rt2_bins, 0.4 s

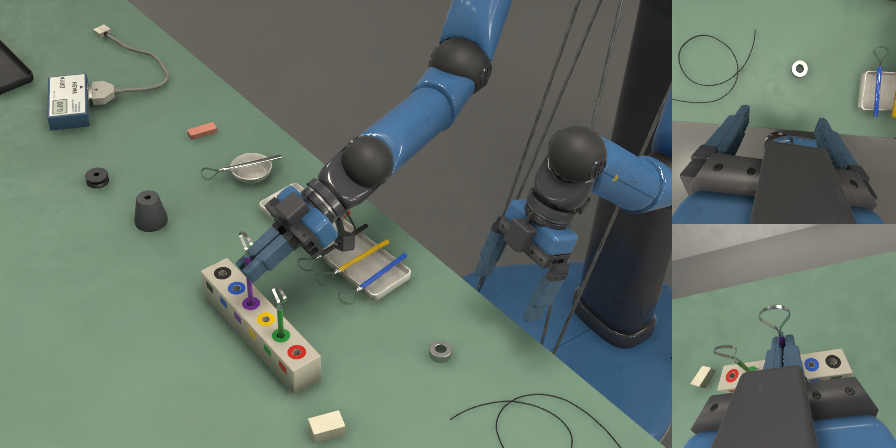R 757 34 124, 92 5 -39, 6 -100 0, 7. L 464 248 96, 39 0 -92, 0 -100 0, 94. Camera 1256 1006 1227, -40 -61 -68, -83 55 0

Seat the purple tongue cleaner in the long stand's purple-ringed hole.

0 128 128 120 128 128 128 255 128 128 128 128 128 128 0
